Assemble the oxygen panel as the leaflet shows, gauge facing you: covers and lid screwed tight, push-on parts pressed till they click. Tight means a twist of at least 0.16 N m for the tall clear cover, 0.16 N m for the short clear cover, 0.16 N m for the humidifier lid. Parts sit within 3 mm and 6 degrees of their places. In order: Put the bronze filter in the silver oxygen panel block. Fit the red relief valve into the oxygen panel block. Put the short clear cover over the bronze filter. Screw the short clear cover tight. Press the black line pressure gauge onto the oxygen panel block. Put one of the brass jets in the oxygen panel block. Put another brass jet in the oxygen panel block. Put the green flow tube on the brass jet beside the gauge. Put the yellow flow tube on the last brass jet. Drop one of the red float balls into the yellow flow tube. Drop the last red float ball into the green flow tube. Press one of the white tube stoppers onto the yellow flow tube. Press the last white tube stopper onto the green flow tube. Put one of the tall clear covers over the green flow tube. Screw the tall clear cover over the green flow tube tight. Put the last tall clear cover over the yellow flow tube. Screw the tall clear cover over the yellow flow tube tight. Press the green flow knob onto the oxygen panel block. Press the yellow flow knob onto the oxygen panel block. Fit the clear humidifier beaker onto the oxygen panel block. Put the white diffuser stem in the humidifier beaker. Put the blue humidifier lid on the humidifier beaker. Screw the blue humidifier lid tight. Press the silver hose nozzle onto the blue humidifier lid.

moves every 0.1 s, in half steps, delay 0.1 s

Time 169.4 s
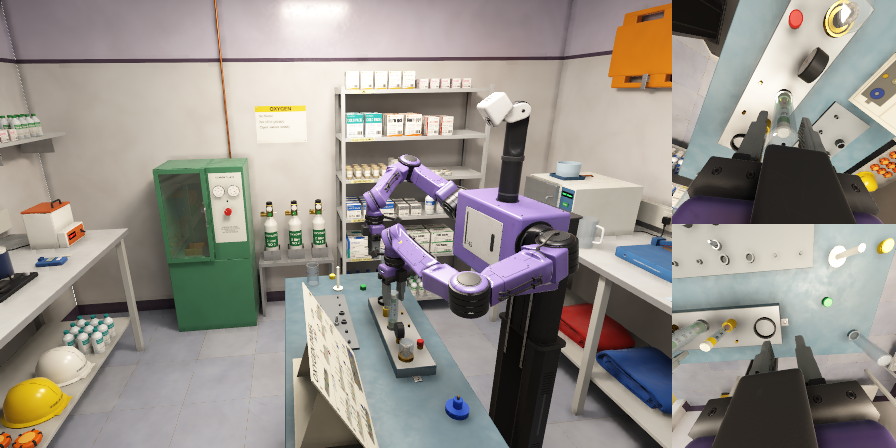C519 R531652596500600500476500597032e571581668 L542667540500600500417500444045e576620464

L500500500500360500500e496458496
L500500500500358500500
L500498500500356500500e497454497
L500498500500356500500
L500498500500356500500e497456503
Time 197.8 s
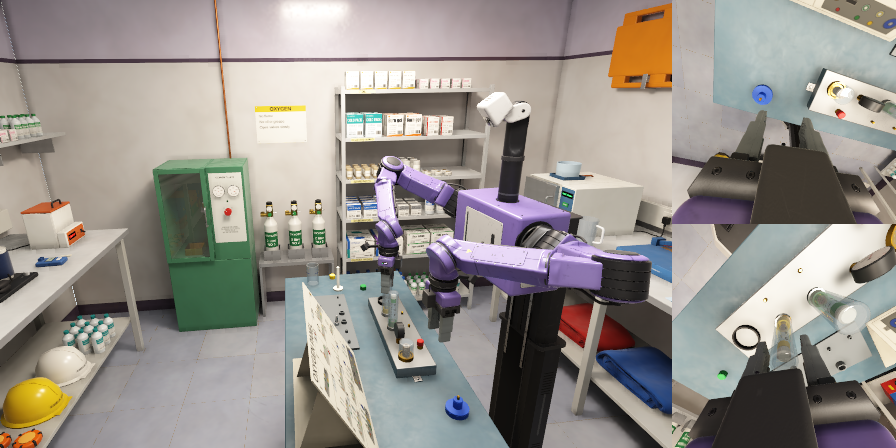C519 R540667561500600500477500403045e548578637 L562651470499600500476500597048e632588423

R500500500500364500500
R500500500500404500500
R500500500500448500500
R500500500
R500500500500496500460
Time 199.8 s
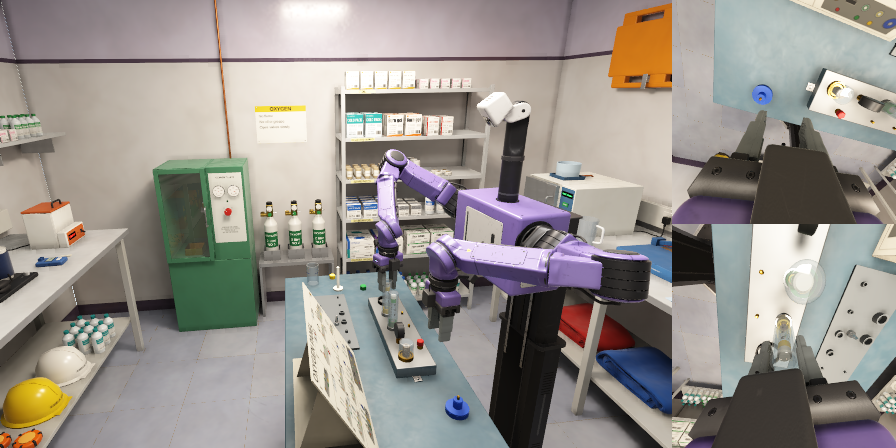C519 R540667561500600500405500469034e551569632 L562651470499600500476500597048e631588423

R500500497500644500500
R500500497500644500500e527450456
R500500497500644500500
R500500497500644500500e534450446
R500500497500644500500
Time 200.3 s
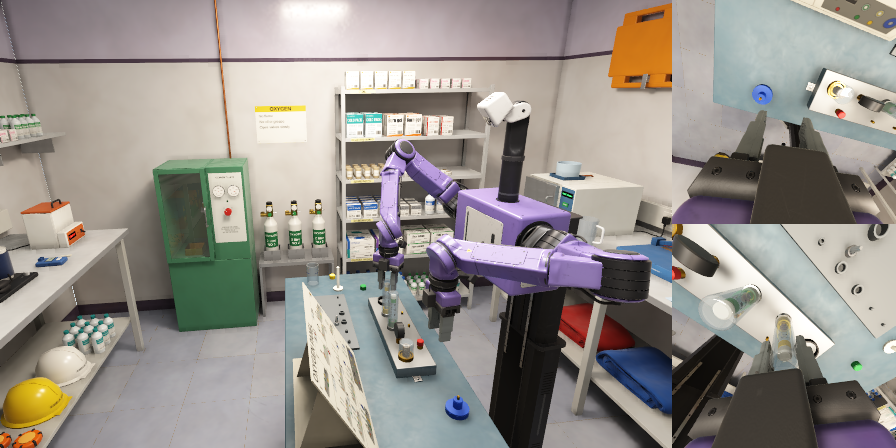C519 R540668561500600500426500567034e557558622 L562651470499600500476500597048e631588423

R500500497500644500500e540454438
R500500497500642500500
R499500499500642500500
R499500499500644500500e544468434
R499500499500644500500
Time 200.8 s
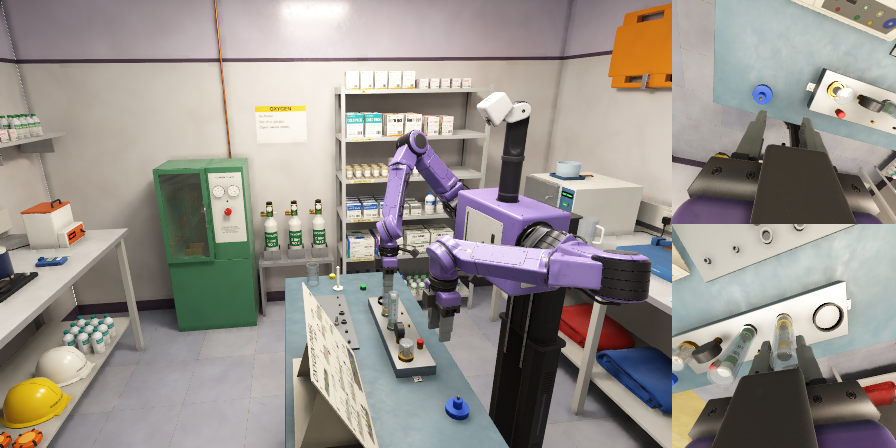C519 R540668561500600500510500600034e564550612 L562651470499600500476500597048e631588423

R499500499500636500500
R499500499501596501500
R499500499501552501500
hold
hold
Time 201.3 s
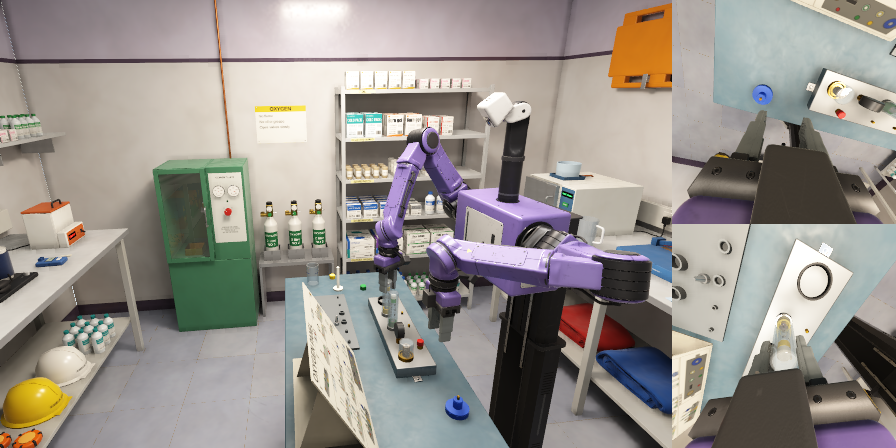C519 R540668561500600499575500566034e572546601 L562651470499600500476500597048e632588423

hold
R500500500501498501511
hold
hold
hold
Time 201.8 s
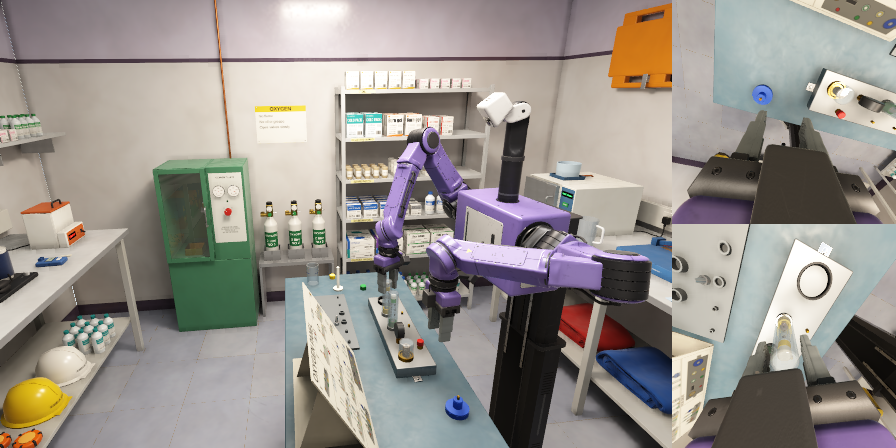C519 R540668561500600500575500567045e572546600 L562651470499600500476500597048e632588423

R500500500500492500500
R499500501500454500500e481508524
R499500501500410500500
R499500501500374500500e456522561
R499500501500360500500
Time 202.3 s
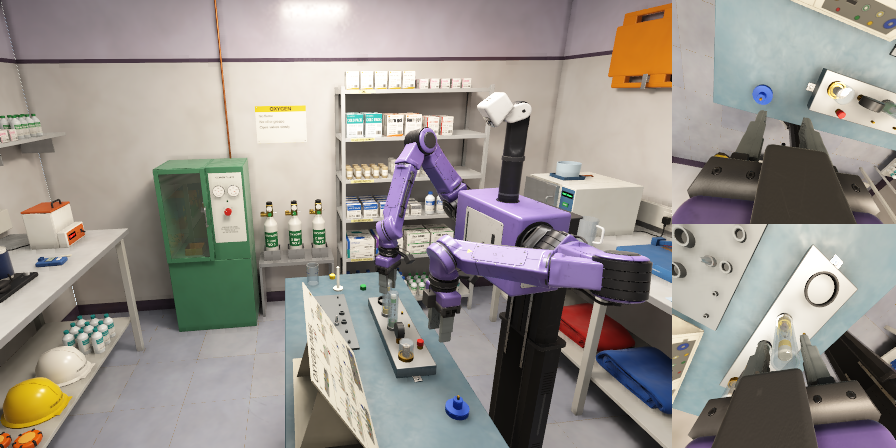C519 R540668561500600500551500586045e570547603 L562651470499600500476500597048e632588423

R500500500500356500500e452536568
R500500500500358500500
R500500500501358501500e456546566
R499500501501358501500
R500500500500356500500
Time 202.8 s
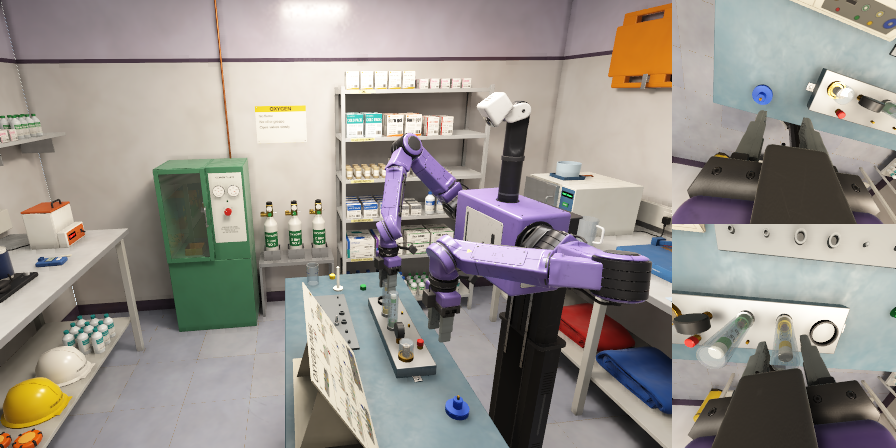C519 R540668561500600500452500588045e561554617 L562651470499600500476500597048e632588423

R500500500500356500500e466552554
R500500500500358500500
R500500500500358500500e470554547
R500500500501358501500
R500500500500356500500e476554538
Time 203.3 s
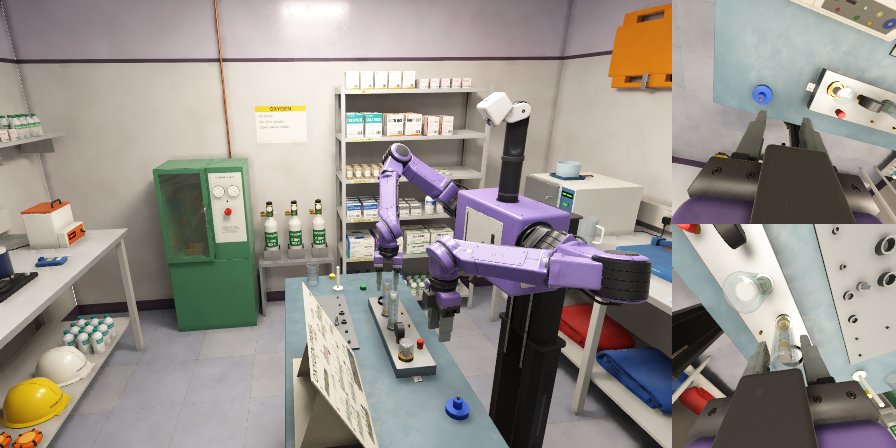C519 R540668561500600500400500492045e552567630 L562651470499600500476500597048e632588423

R499500501501356501500
R500500500500356500500e481554532
R500500500500358500500
R500500500500358500500e486552525
R500500503500358500500
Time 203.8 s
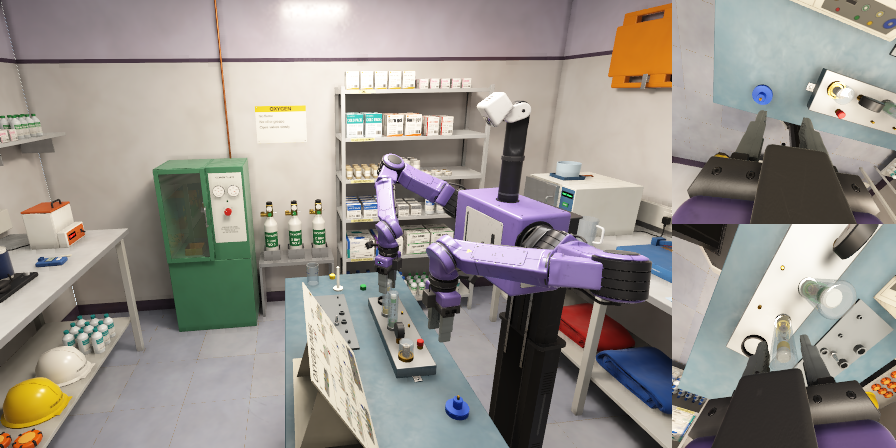C519 R540667561500600500457500410045e549577636 L562651470499600500476500597048e632588423

R500500500501356501500
R500500500500356500500e490546516
R500500500500364500500
R500502500500402500500
hold
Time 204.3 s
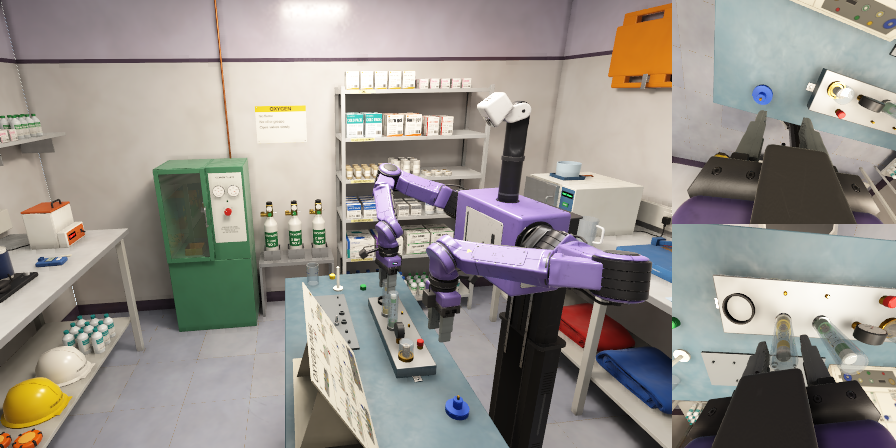C519 R540667561500600500546500411045e547585639 L562651470499600500476500597048e632588423

hold
R501500501500498500460
R501498501500500500460
R501498501500500500467
hold
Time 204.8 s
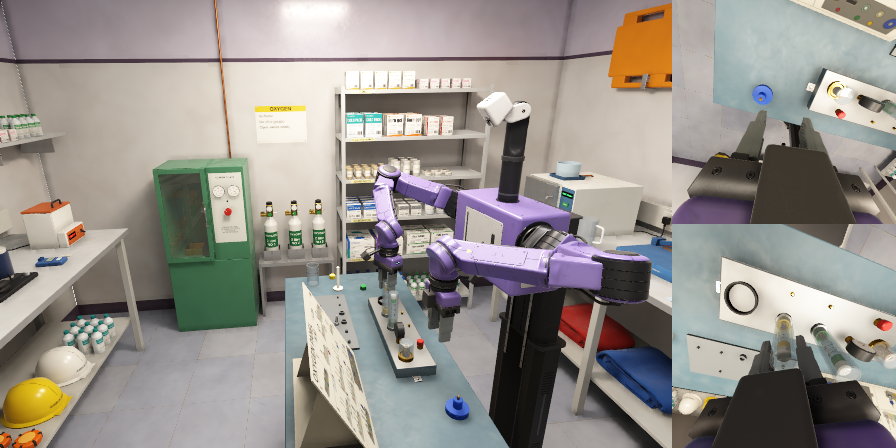C519 R540668561500600500558500418033e547586640 L562651470499600500476500597048e632588423

R500498500500508500500
R500500500500546500500
R500500500500592500500e503478489
R500500500500628500500
R500500500500640500500
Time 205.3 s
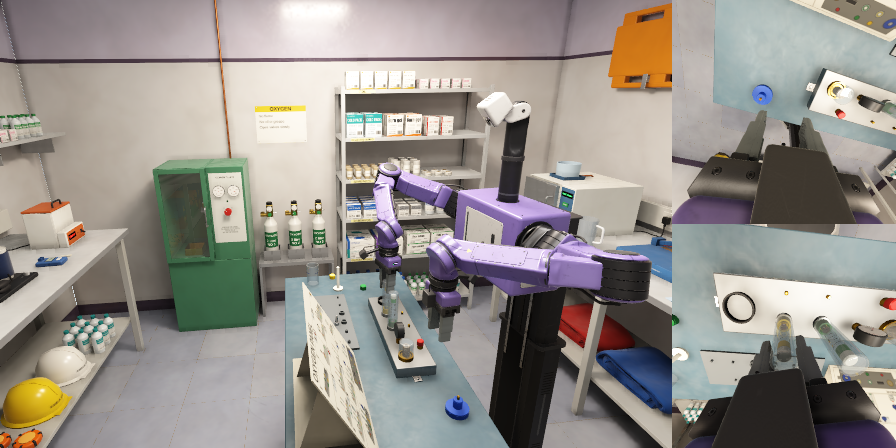C519 R540668561500600500530500405033e547584639 L562651470499600500476500597048e632588423

R501500499500644500500e509460483
R501500499500644500500
R501500499500644500500
R501500499499644501500e514452475
R500500497499644501500
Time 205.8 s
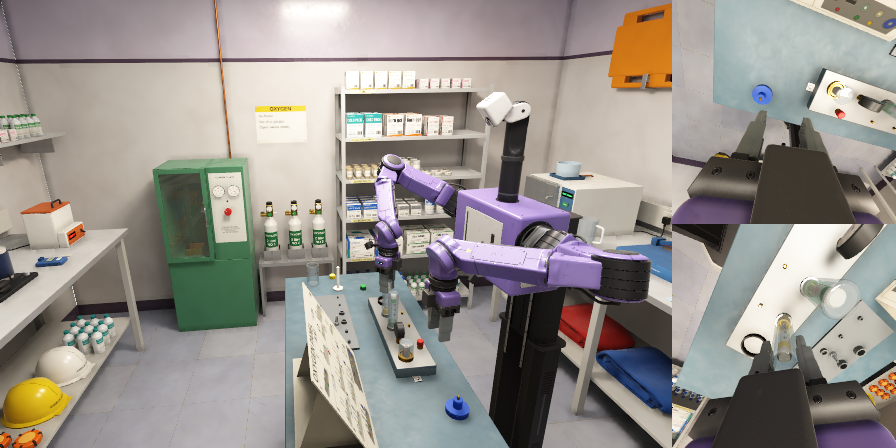C519 R540668561500600500426500433033e550574634 L562651470499600500476500597048e631588423

R500500497499644501500
R500500497499644501500e521450465
R500498497499644501500
R500498497499644501500
R499498496500644500500e530448451
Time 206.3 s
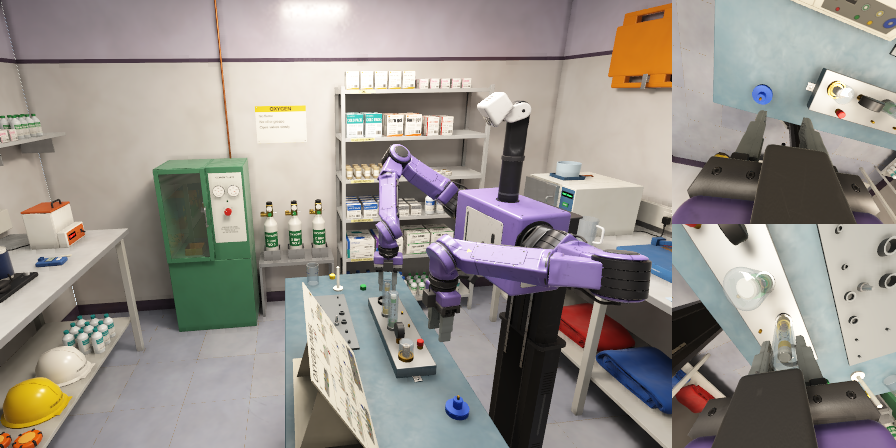C519 R540668561500600500405500531033e554563627 L562651470499600500476500597048e631588423

R499498496500644500500
R499498496500644500500e536452445
R499500496500644500500
R497500497500644500500e540456438
R497500497500644500500
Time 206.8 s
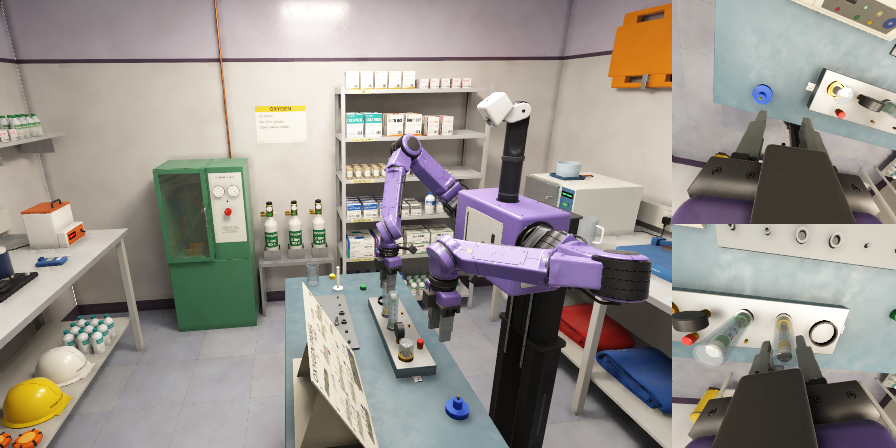C519 R540668561500600500479500598033e562553615 L562651470499600500476500597048e632588423

R499500499501644501500e543464435
R499500499501644501500
R499500499501636501500
R499498499501596501500
R499498499501552501500
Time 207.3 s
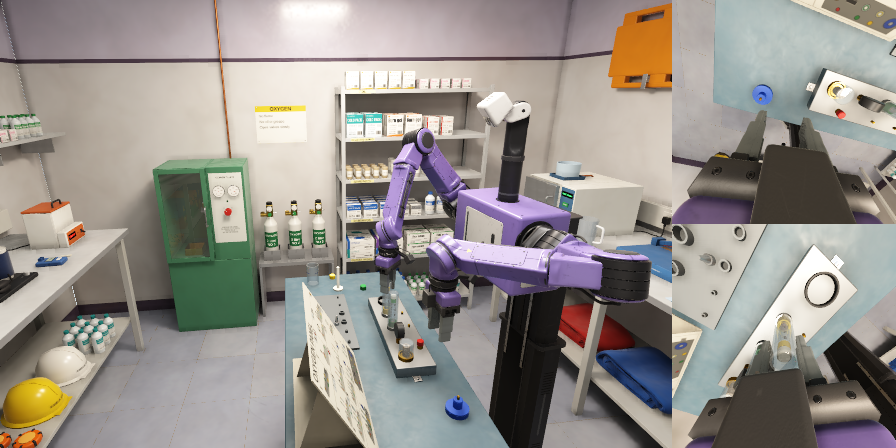C519 R540668561500600499565500576033e569547605 L562651470499600500476500597048e631588423

hold
hold
hold
hold
R499498501501508501500
R499498501501516501500
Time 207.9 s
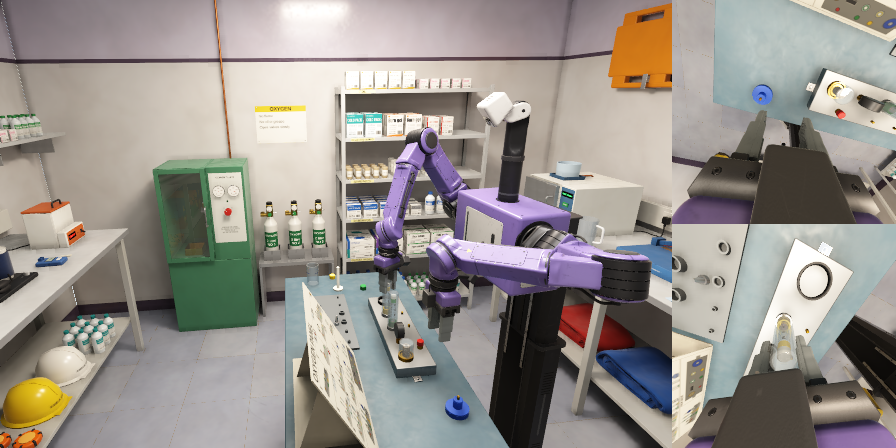C519 R540668561500600500575500567033e571546601 L562651470499600500476500597048e632588423

R499498501501522501500
R500498500501524501500
hold
hold
hold
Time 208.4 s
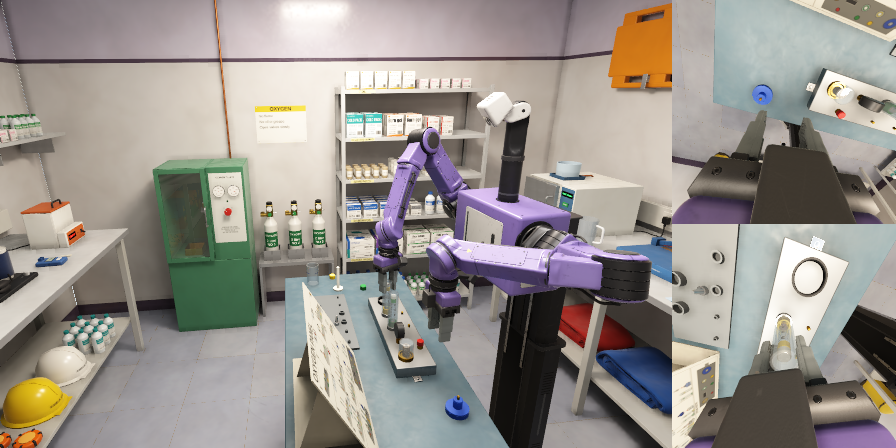C519 R540668561500600500582500557033e572546600 L562651470499600500476500597048e632588423

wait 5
R500496500501502501515
hold
R500498500
hold
R500488500
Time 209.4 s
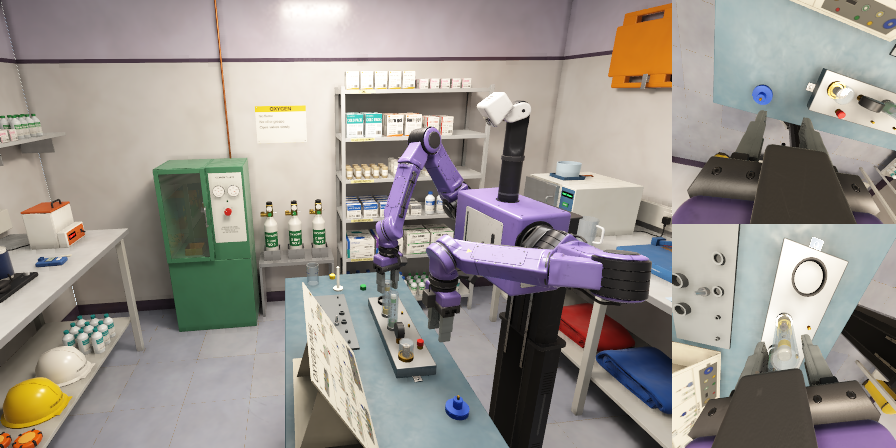C519 R540668561499600500583500556048e573546599 L562651470499600500476500597048e632588423

R499464501
R500432503500496500500e528476545
R499408507500486500500
R494412528500462500500
R483438565501430499500
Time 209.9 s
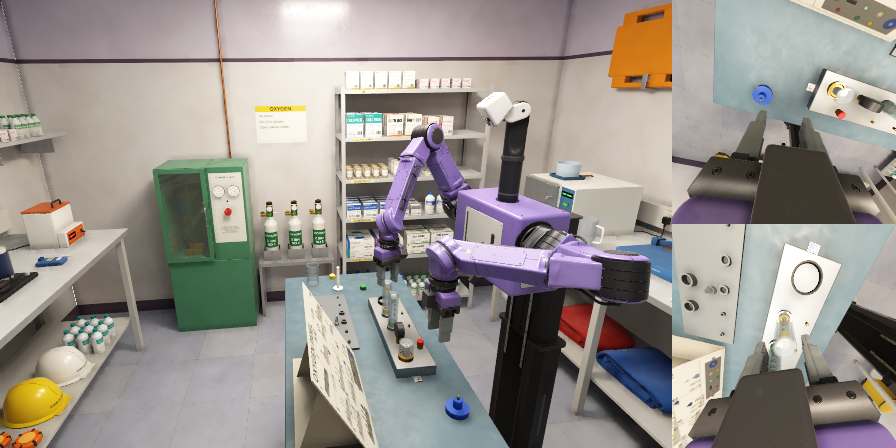C519 R540659561499600500582501558048e577542605 L562651470499600500476500597048e631588423

R471468602501404499500e489514637
R463486630501388499500e485534661
R461492640501384499500e492548668
R464496637501386499500e502560658
R473500612503400500500e505560627
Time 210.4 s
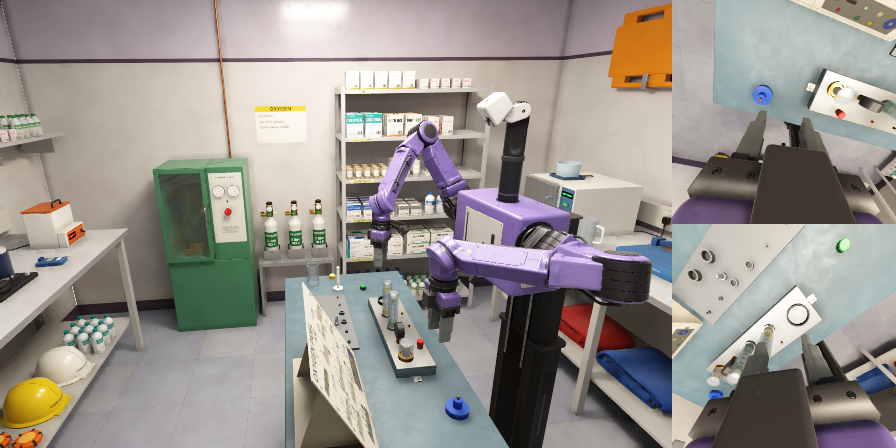C519 R534650580500600499531501595048e577545633 L562651470499600500476500597048e632588423

R481508575503420500500
R488510540503446500500
R494508517503470500500
R497504506
hold
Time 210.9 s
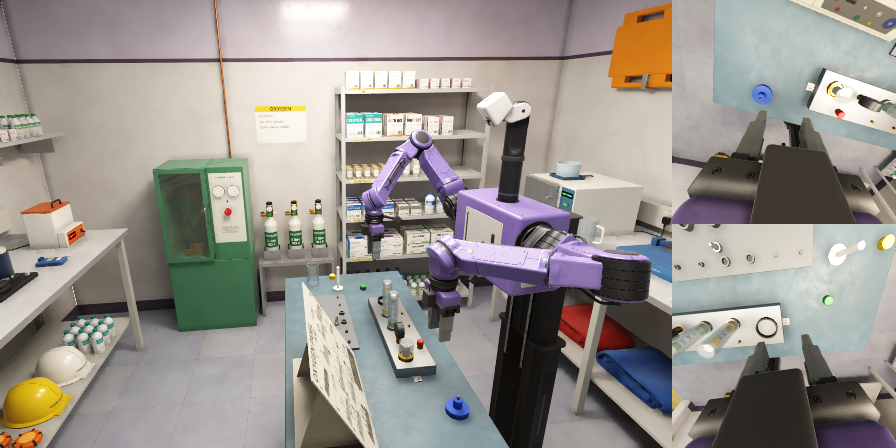C519 R530651596500600500476500597048e577555652 L562651470499600500476500597048e632588423

hold
hold
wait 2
R500502500
hold
hold
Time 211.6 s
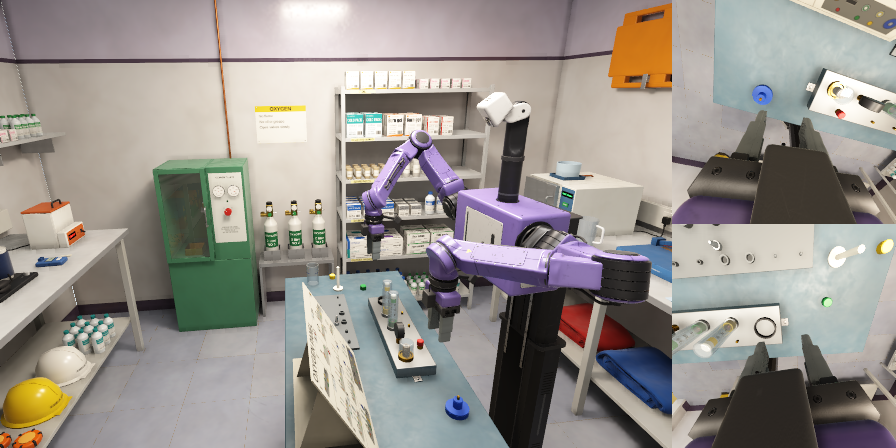C519 R530651596500600500476500597048e577555652 L562651470499600500476500597048e632588423

hold
B499500499
B495500489
B487500471
R503498503 B479501454
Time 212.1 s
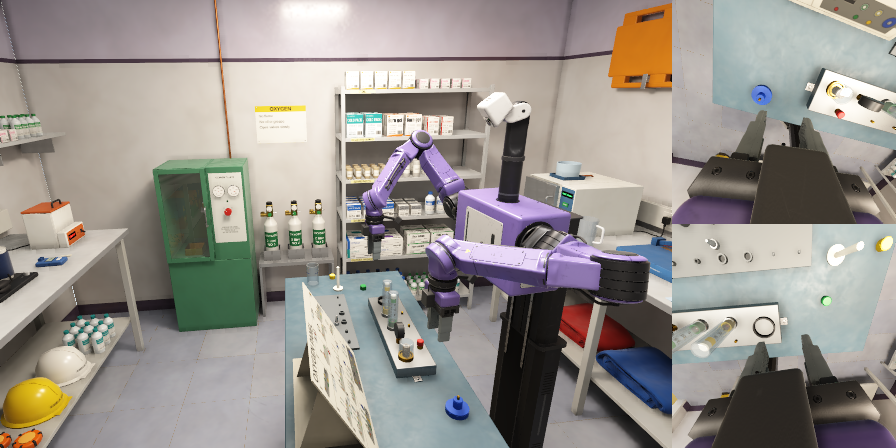C519 R533652599500600501479499598048e582555654 L560652472499600500479499598048e629588424

L504496507 B476501449
B480501457
B488500476
L494504494
R489502491 L492506489
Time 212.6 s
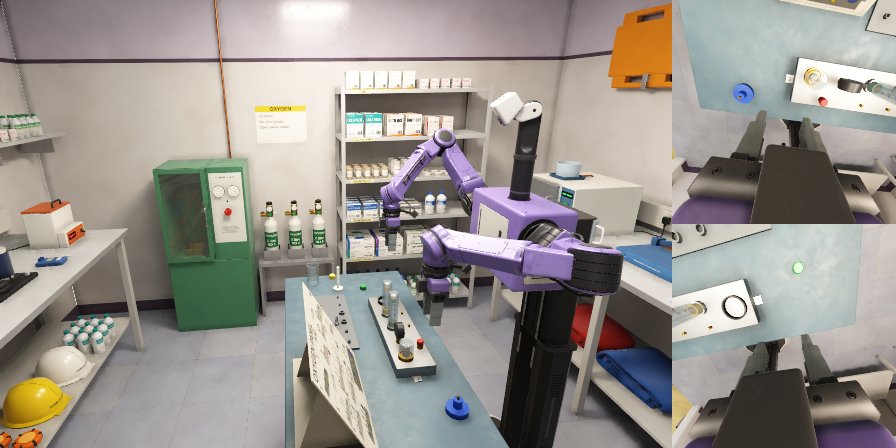C519 R549651615499600500491500600048e602555662 L560651486499600500491500600048e621588428

hold
R500500500
L506496506
hold
hold
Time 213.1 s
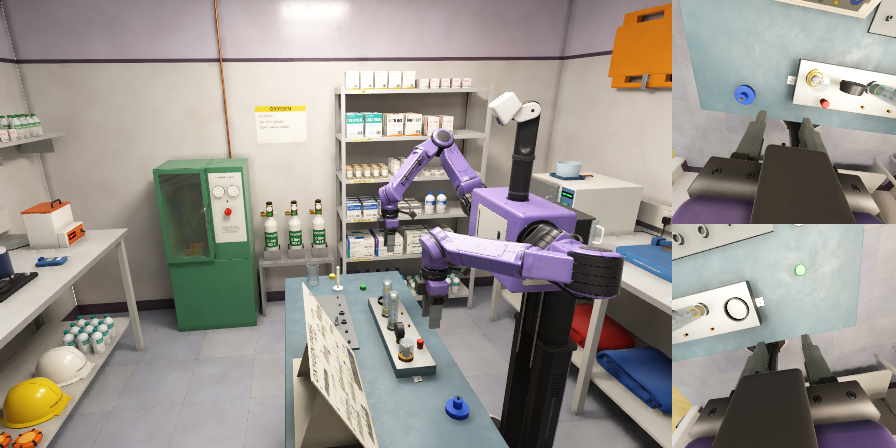C519 R547651614500600500490500600048e602555662 L560651485499600500490500600048e622588428

hold
hold
hold
hold
R486516508499500507500
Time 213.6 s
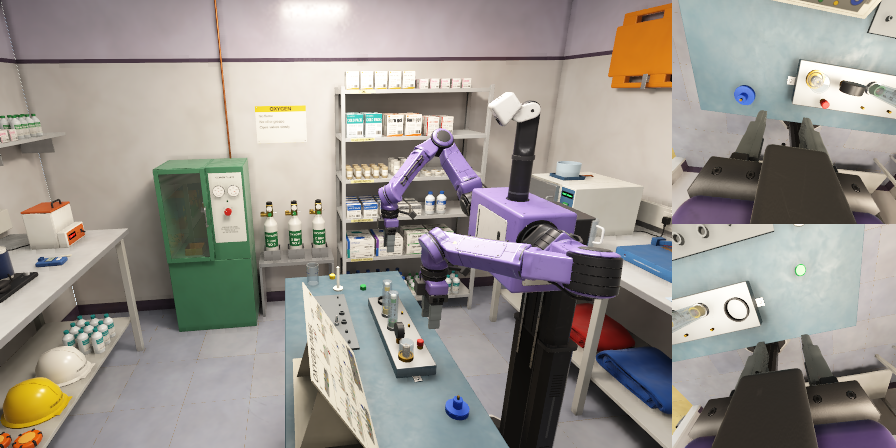C519 R547651614500600500490500600048e602555662 L560651485499600500490500600048e622588428

R466538517497498514496
R440568528498498521500
R423590539498496524500e453542512
R413606546497496525500
R412616548496496527500
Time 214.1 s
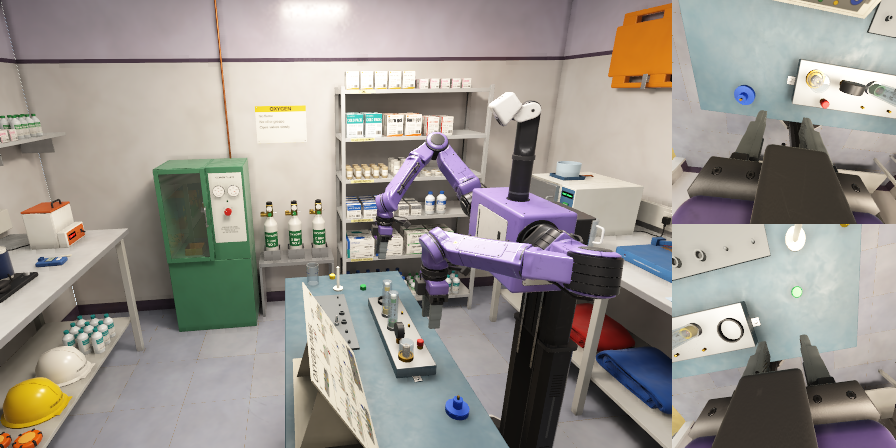C519 R537662619489599499489499599044e597558663 L560651485499600500490500600048e622588428

R422624541496498524500e434560498
R438624531497498523500e432558488
R462608518497498517500
R480582508499498513500
R493548504
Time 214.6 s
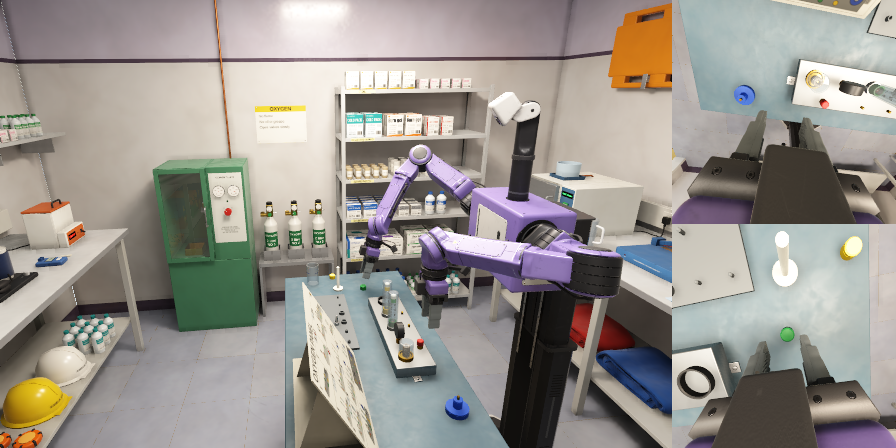C519 R523687626475597497487500599044e583571662 L559651485499600500490500600048e622588428

R499522501
hold
hold
hold
hold
R500516503
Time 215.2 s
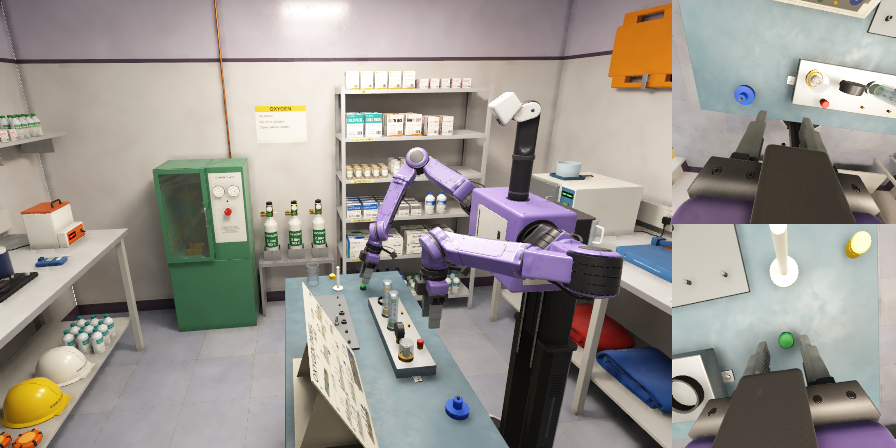C519 R523691626473596496487500599044e580573661 L560651485499600500490500600048e622588428

R500534506
R500548506
R499548501
R500534500
hold
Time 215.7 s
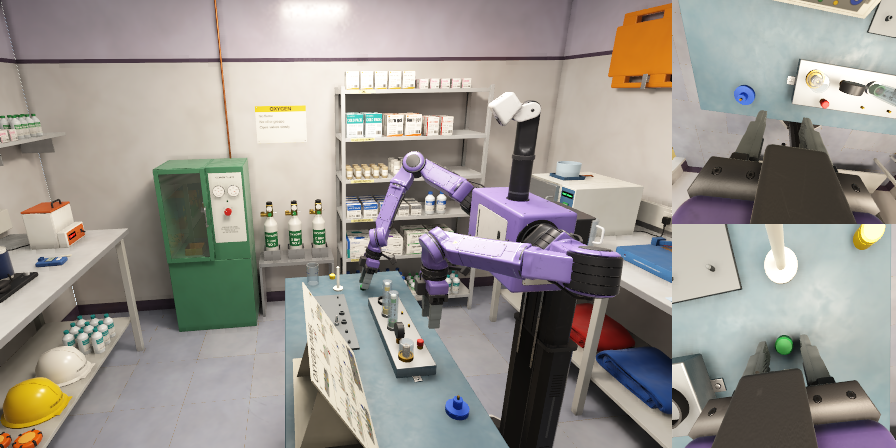C519 R523699627473596496487500599044e576577659 L559651485499600500490500600048e622588428

hold
R500500500500500500460
R500500500500500500460
R500500500500500500464
hold
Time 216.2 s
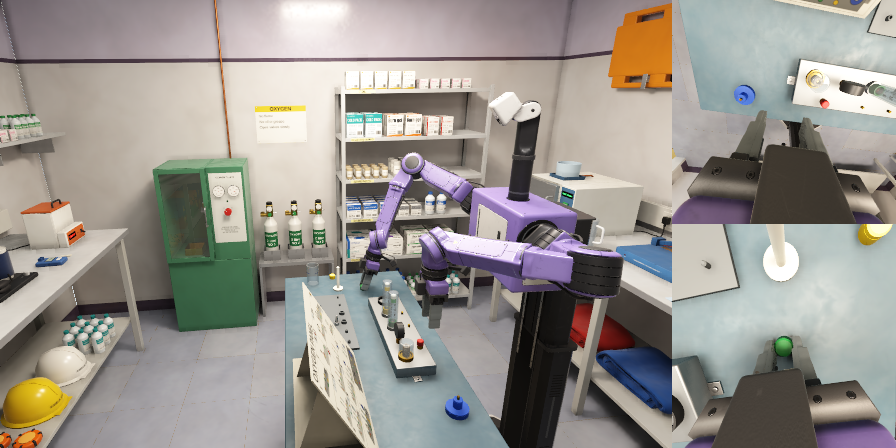C519 R523700626473596496487500599025e575578658 L560651485499600500490500600048e622588428

hold
hold
R506476494e514488509
R516454485
R538436454
R563434421e520444477
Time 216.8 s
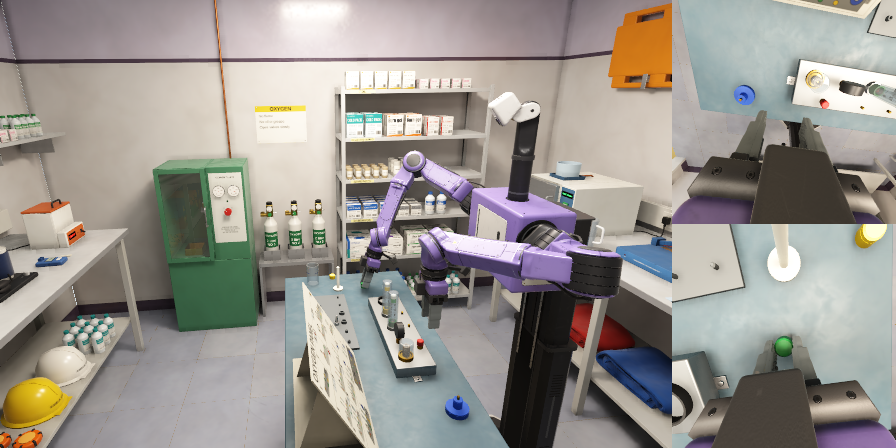C519 R524696625472596496487500599025e577576659 L559651485499600500490500600048e622588428

R577442390e506446460
R581452375e495456446
R580464365e481464429
R576470360e474470414
R571474356e471474399
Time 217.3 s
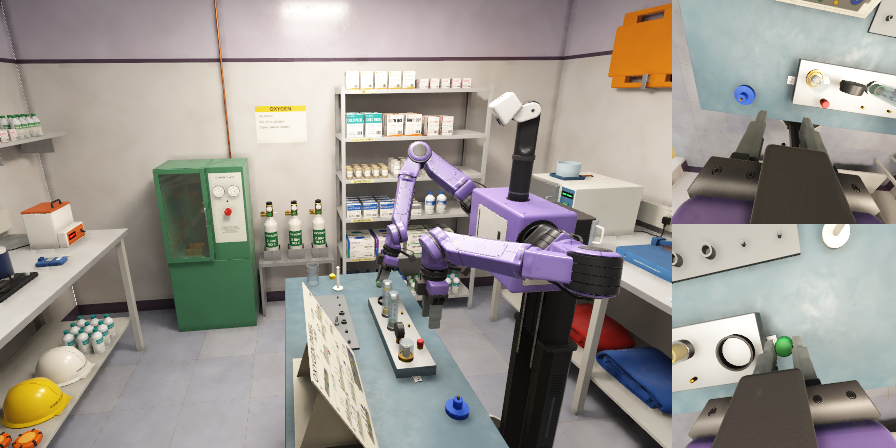C519 R540685602472596497487500599025e578566651 L560651485499600500490500600048e622588428

R566476353e472480390
R560478350e477486380
R555482348e481492375
R546486345e487500373
R539494343e489512373
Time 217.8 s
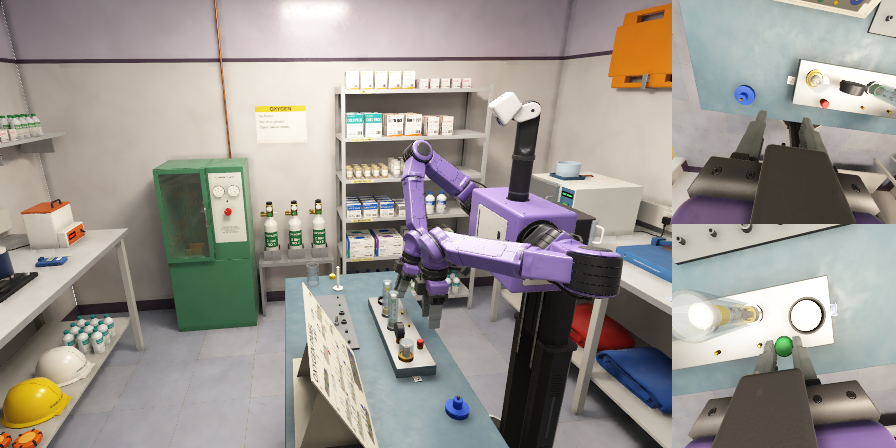C519 R553680571472596497487499599025e573561627 L560651485499600500490500600048e622588428

R529510350e489528378
R518526367e488542388
R508544405e486548412
R500550443e488544439
R496538476e492528469
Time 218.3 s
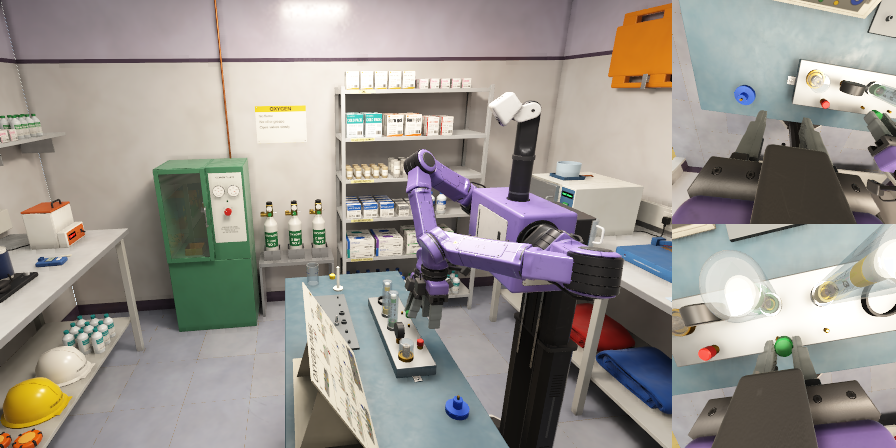C519 R557685543473596497487499599025e570569600 L560651484499600500490500600048e622588428

R496520493e496516487
Re499504499
hold
R500500500
hold
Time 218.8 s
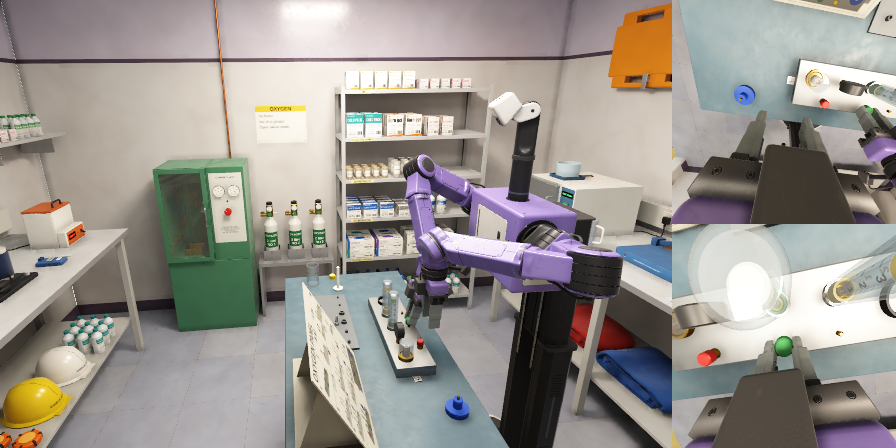C519 R557688542473596496487500599025e569570598 L560651485499600500490500600048e622588428

R500502500
R499504501
R499506501
R499510501
R500512500
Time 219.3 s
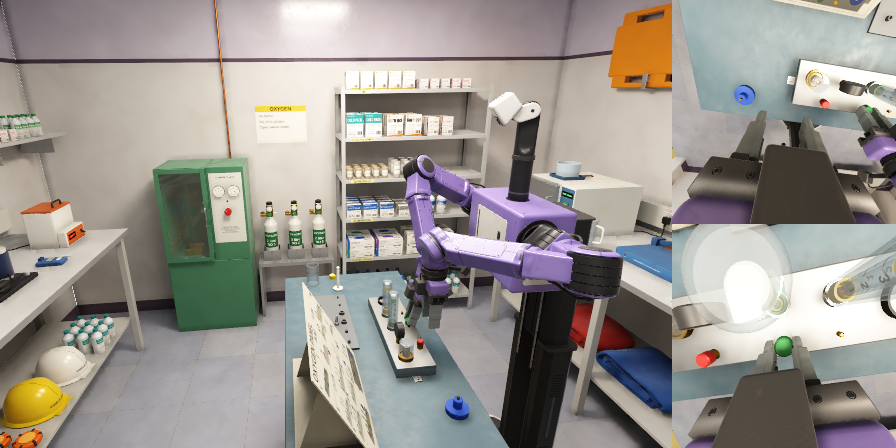C519 R557689542473596497487500599025e569571598 L560651485499600500490500600048e622588428

R500514500
R500514500
R500514500
R500514500
R500516500
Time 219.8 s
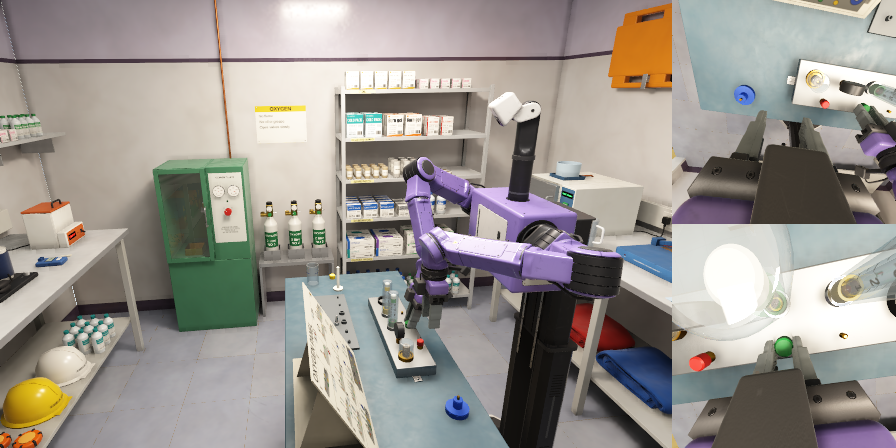C519 R557691542472596496487500599025e569572597 L560651485499600500490500600048e622588428

R500520500
R500522500
hold
hold
hold
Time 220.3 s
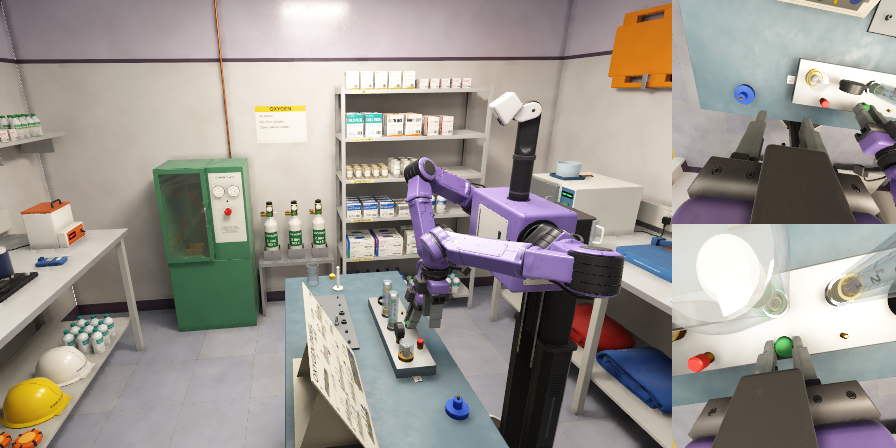C519 R557691543471596496487500599025e569572595 L560651485499600500490500600048e622588428

R500516500
R500508500
R500502500500498497515e494504508
Re494504508
R500500500
hold
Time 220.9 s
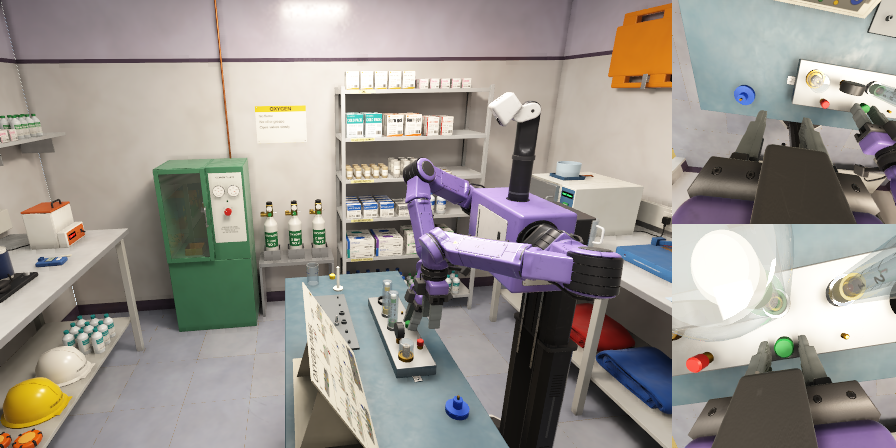C519 R557692542472596496487500599040e569573596 L559651485499600500490500600048e622588428

R501492501
R500472500
R500446500
R499408501e518448547
R501378507e525436565
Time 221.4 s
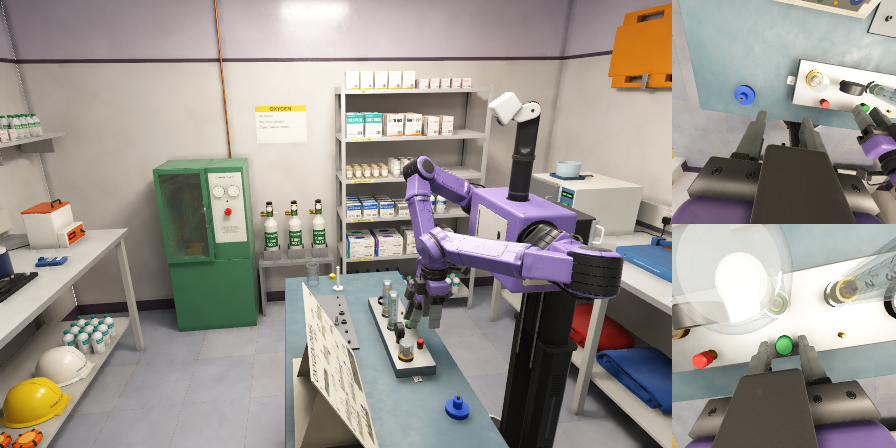C519 R557686542473596496486500599040e570568600 L559651485499600500490500600048e622588428

R496358521e531430588
R491358542e535434603
R480378573e535448623
R466404602e533468639
R451442627e529492646
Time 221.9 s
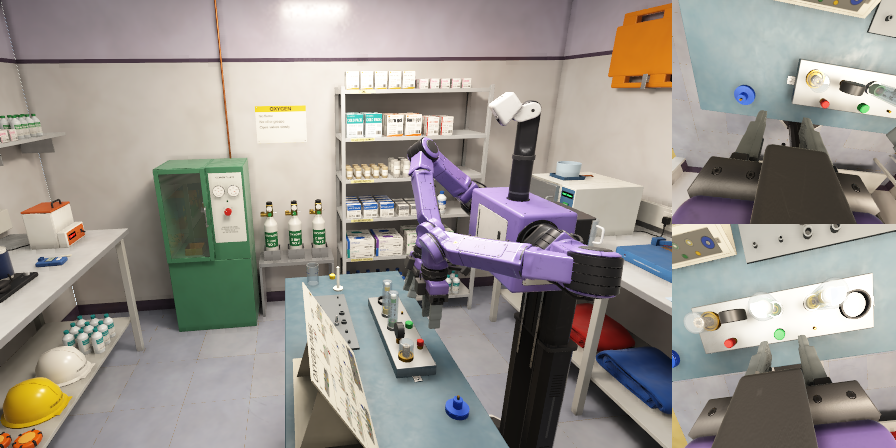C519 R555659550472596496486500599040e577555623 L560651485499600500490500600048e622588428

R441472640503502500504e525514647
R434498644
R430514642
R427524640e525550619
R426532638e526560612
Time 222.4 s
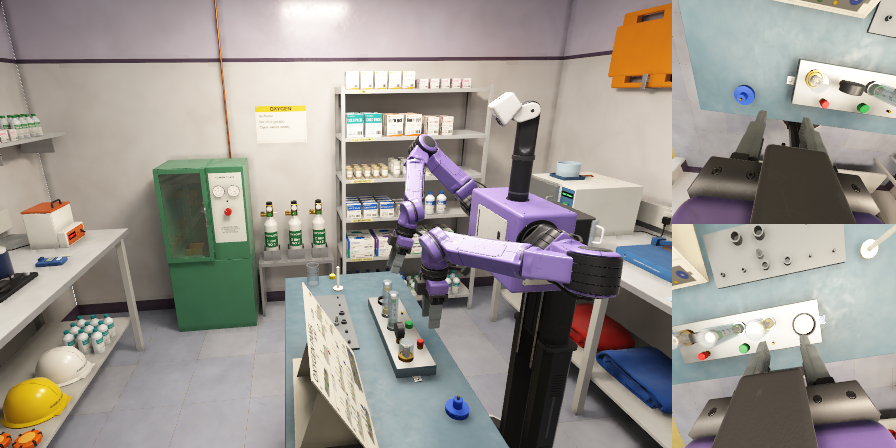C519 R544654575472596496487500599044e581559646 L560651485499600500490500600048e622588428

R423536638
R421540637
R419542634e525564574
R419544631
R416548631
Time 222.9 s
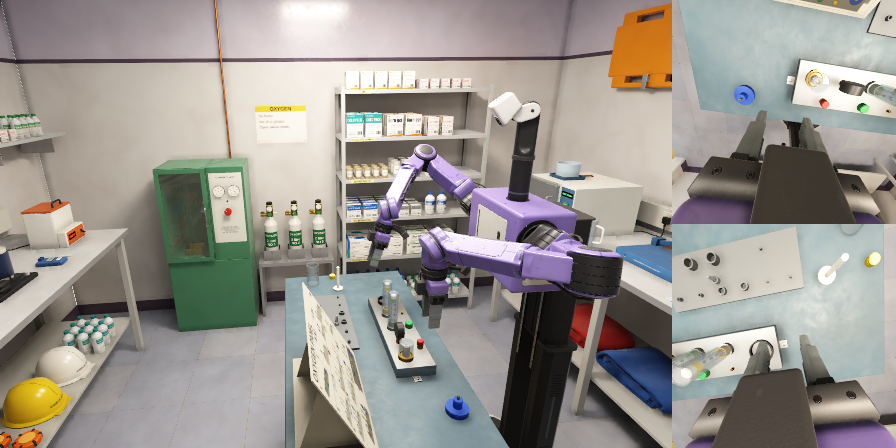C519 R528661603472596496487501599044e587572667 L560651485499600500490500600048e622588428

R414550630
R412552627e498552524
R410554623e489552514
R410558620
R409562615
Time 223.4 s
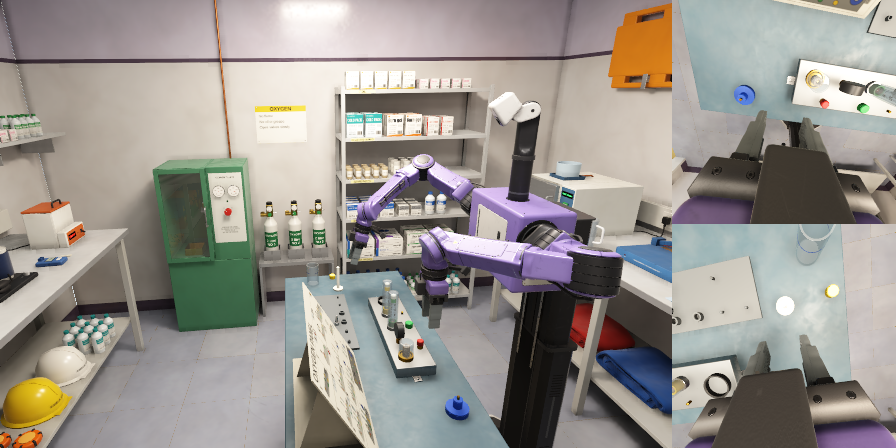C519 R508672632473596496487500599044e587585674 L560651485499600500490500600048e622588428

R410570608
R416574594
R437574568
R462566541
R483544517
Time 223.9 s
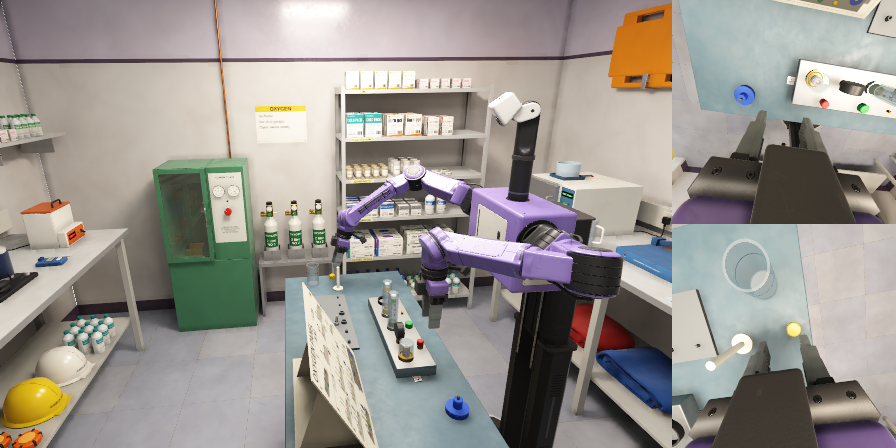C519 R491687651473596496487500599044e578595669 L559651485499600500490500600048e622588428

R496522507
R499506501
R501502501500500500500
R500502500
hold
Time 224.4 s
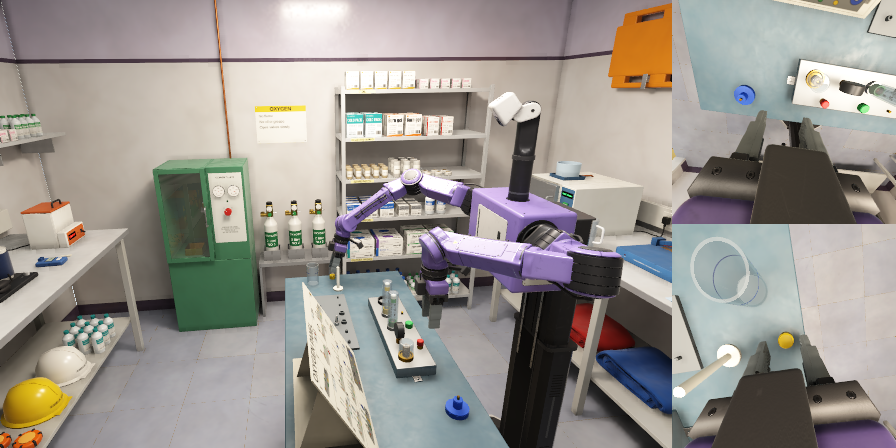C519 R490691652472596497487500599044e577597668 L560651485499600500490500600048e622588428

hold
R500518500
R500536503
R500550503e492530494
R499548501e490530493
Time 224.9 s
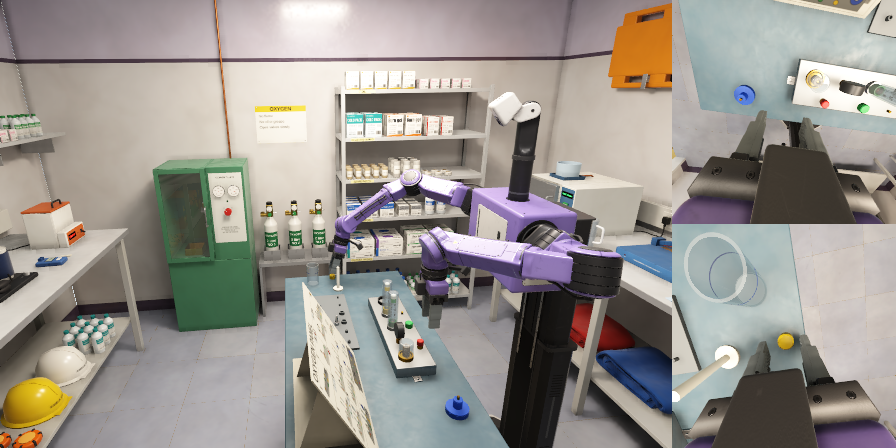C519 R490693652473596497487500599044e576598667 L560651485499600500490500600048e622588428

R499532501
R500516500
hold
R503500500500500500460
R500500500500500500460
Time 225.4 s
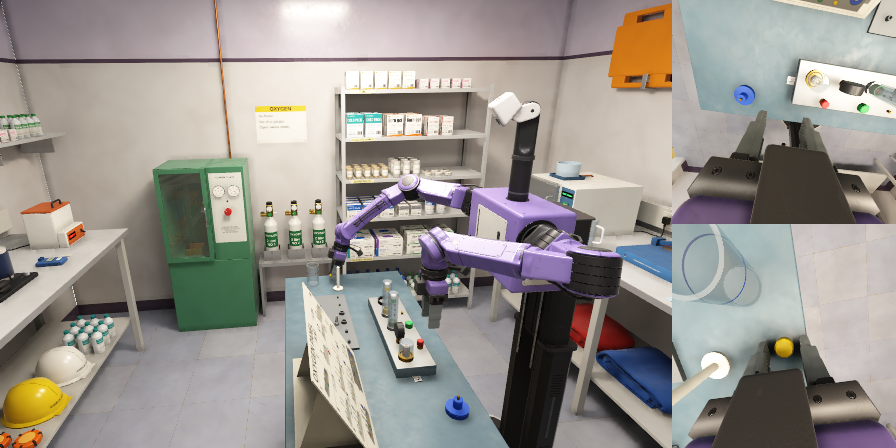C519 R490700653472596496487500599044e575602667 L559651485499600500490500600048e622588428

R500500500500500500465
hold
R500500500
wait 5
R509478494
R521456485
